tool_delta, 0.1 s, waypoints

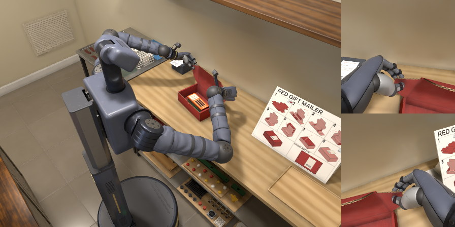R 260 994 1168, -6 71 70, 100 0 8, 6, tips 15 36 125, 24 57 125, 6 58 125, -10 40 66, -22 39 60. L 98 995 1424, 61 71 -35, -50 0 -87, 6, tips 15 -36 125, 24 -57 125, 6 -57 126, -10 -40 66, -22 -40 59. Base. Camera 1975, -3 70 71, 100 5 0

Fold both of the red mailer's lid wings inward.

R500500500496500504495t500501500i500495500m500499499r500500501l500500501 L500501500504500496495t500497500i500505500m500501500r500499498l500500499 B500500500
